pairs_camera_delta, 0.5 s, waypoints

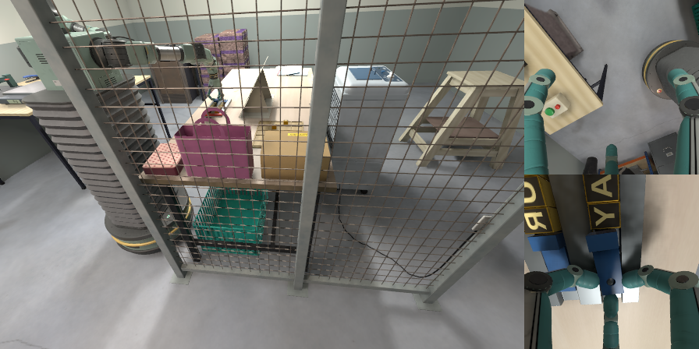R -319 -537 1574, 4 78 62, -76 -38 53, 24, tips 0 -24 131, 20 10 132, -13 6 128. L -1164 -715 1460, 4 78 63, 98 7 -16, 142, tips 0 82 147, 71 -41 147, -71 -41 147. Base. Camera 579, -5 -78 -63

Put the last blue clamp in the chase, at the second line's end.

R: position x=+2 y=+1 z=+1 rotation rx=+0.3 ry=+3.1 rz=+2.3 grip=-15 thumb thumb_x=+0 thumb_y=+5 thumb_z=-3 index index_x=-7 index_y=-6 index_z=-5 middle middle_x=+1 middle_y=+0 middle_z=+0 | L: position x=+0 y=+0 z=+0 | base forward=+0 left=+0 turn_left=+0.0
